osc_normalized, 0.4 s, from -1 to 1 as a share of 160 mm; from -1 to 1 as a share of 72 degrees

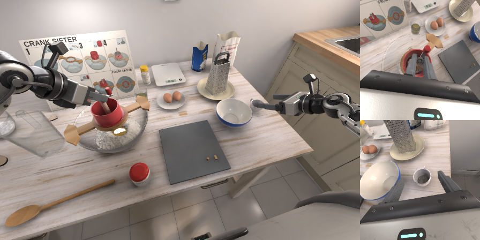R 459 -507 92, 79 24 -56, 29 -96 0, 88. L 519 121 212, 47 -43 -77, -67 -74 0, 18. Base. Head -16 50. Camera 114 -21 519, 62 -17 -76, -27 -96 0

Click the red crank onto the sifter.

[0.000, 0.000, 0.000, 0.000, 0.000, 0.000, -0.60, 0.004, -0.002, -0.004, 0.003, 0.003, 0.000, 0.28, 0.000, 0.000, 0.000, 0.000, 0.000]
